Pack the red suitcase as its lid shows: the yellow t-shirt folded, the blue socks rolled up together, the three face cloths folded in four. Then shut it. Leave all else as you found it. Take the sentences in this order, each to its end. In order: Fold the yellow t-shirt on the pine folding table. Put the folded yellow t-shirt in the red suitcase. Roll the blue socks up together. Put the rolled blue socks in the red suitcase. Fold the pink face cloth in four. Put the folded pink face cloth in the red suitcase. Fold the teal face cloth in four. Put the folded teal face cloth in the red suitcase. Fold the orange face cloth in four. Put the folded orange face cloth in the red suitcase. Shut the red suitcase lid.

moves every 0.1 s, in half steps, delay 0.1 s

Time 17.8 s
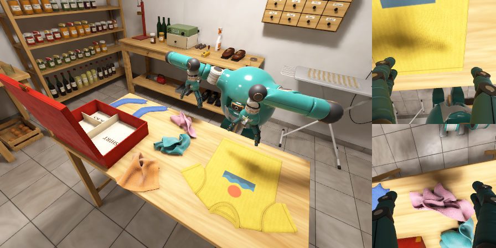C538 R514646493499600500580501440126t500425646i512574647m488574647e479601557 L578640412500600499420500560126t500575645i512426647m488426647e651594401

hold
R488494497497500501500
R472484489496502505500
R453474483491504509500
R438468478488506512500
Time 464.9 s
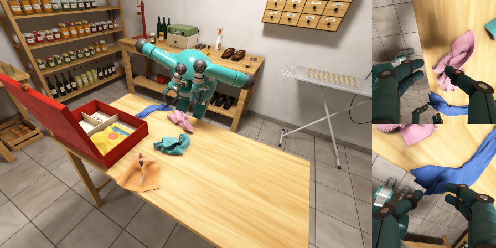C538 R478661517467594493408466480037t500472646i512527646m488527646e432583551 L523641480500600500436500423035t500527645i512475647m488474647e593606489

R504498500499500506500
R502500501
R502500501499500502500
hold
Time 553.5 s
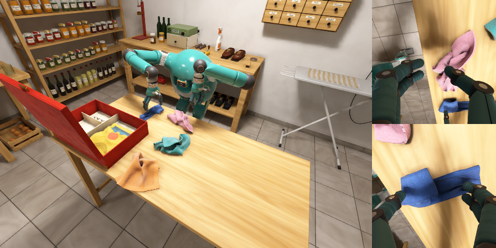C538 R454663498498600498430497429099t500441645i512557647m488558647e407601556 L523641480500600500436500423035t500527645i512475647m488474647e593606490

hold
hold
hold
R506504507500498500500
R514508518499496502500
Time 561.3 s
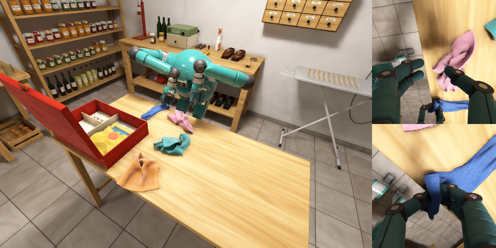C538 R472671517477597490411475462003t500491643i512510645m488512645e419595551 L523641480500600500436500423035t500527645i512475647m488474647e593606490

R498494499505500489500
R496494498505502489500
R496494498505502489500
R496494498503500488500
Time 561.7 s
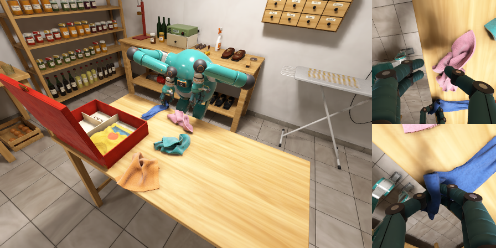C538 R472669517484598494409483462003t500491643i512510645m488512645e415597552 L523641480500600500436500423035t500527645i512475647m488474647e593606490

R496496498503500488500e484500510
R496496498505502489500
R496496498505502489500
R496498498505500489500
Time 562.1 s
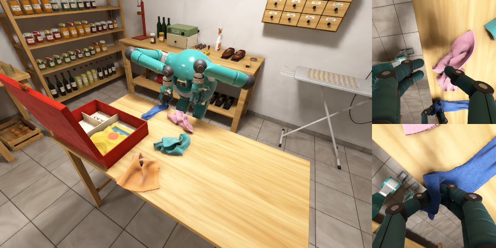C538 R471668517492600497408491462003t500491643i512510645m488512645e412597555 L523641480500600500436500423035t500527645i512475647m488474647e593606490

R496498498504500491500
R496498498504500491500
R496498498503500488500
R496498498503500488500
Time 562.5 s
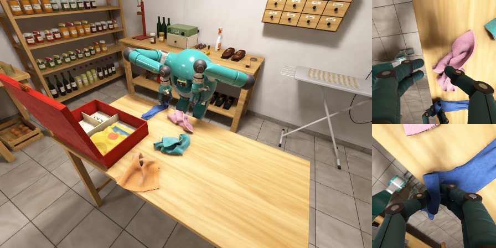C538 R471668517499600500407499462003t500491643i512509645m488512645e408599556 L523641480500600500436500423035t500527645i512475647m488474647e593606490

R498498499505500489500
R498498499505500489500
R496498498505500489500t500513494
R496498498505500489500
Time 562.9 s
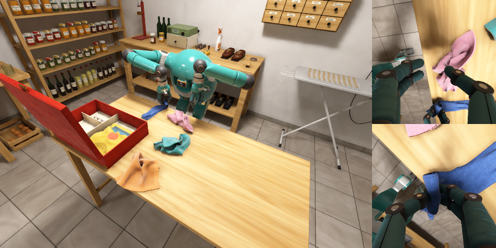C538 R470667517508600503408508462003t500491644i512509645m488511645e405602558 L523641480500600500436500423035t500527645i512475647m488474647e593606490

R496500498505500489500
R496500498503500488500i500491497
R496498498502500490500
R496498500504500491500
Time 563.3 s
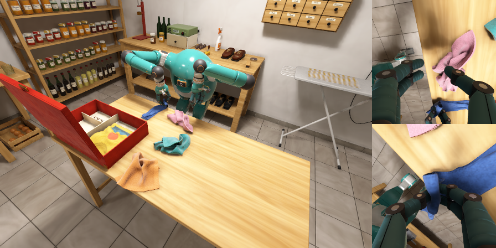C538 R470667516516598507409517463003t500491644i512509645m488511645e402605559 L523641480500600500436500423035t500527645i512475647m488474647e593606490

R496500498505500489500
R495500497505500489500m500489496
R493500497505500489500
R491500496503500488500
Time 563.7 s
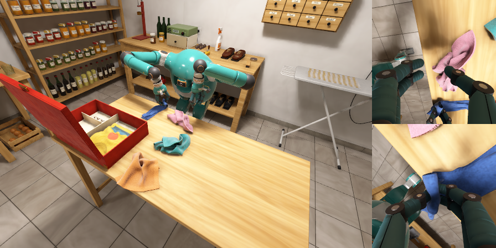C538 R469667516523597510410525463003t500490644i512509645m488511645e400607560 L523641480500600500436500423035t500527645i512475647m488474647e593606490

R489502495503500488500
R486506496
R486510496m500489496
R493508497498500504500
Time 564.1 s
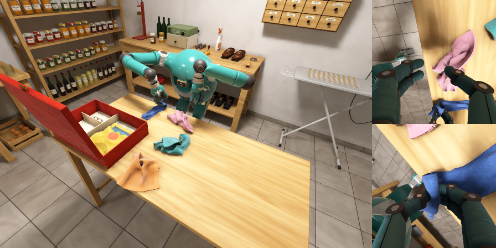C538 R467667515530595512412532464002t500490644i512509645m488511645e398610562 L523641480500600500436500423035t500527645i512475647m488474647e593606490

R499506497498500508500
R501504498498500510500
R500504500495500511500
R501502503495500511500
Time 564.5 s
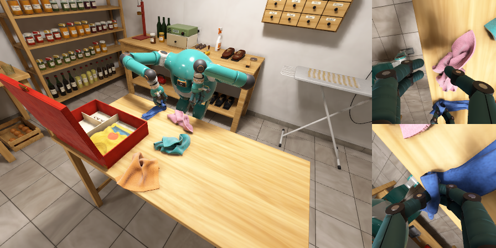C538 R465669515525596511411527464002t500490644i512509645m488511645e399609561 L523641480500600500436500423035t500527645i512475647m488474647e593606490

R501502503495500511500
R500502500495500511500
R502502501497500512500
R502500501497500512500
